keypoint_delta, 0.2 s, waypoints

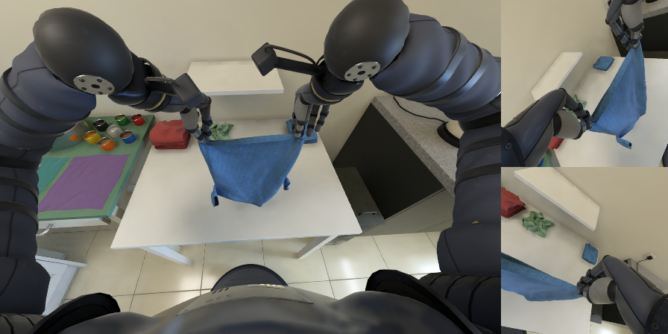R 110 263 300, -1 100 -8, 10 8 99, 0, tips 15 43 125, 22 53 126, 5 51 127, -12 47 122, -28 49 109. L -108 264 285, 1 100 0, -41 0 -91, 0, tips 15 -40 125, 22 -50 125, 8 -50 126, -13 -47 121, -28 -49 109. Base. Camera 652, 0 80 60, 100 0 0

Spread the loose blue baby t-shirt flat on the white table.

R500500500500500498501501498t505538478i497476488m500486491r500500500l500500500 L500500500500500499500500499t505462479i496523488m497512493r500500500l500500500 B500500500
